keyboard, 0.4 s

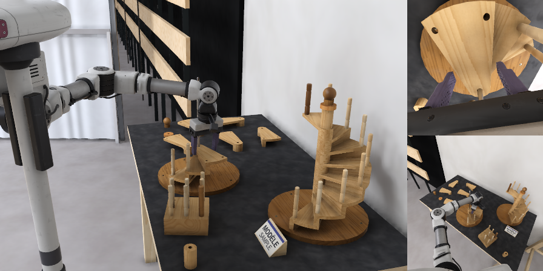R 0 614 1448, -8 99 14, -88 0 -48, 72. Base. Camera 746, 0 36 93, 100 0 0

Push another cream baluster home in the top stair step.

> d20 r35 s73 k2 l1
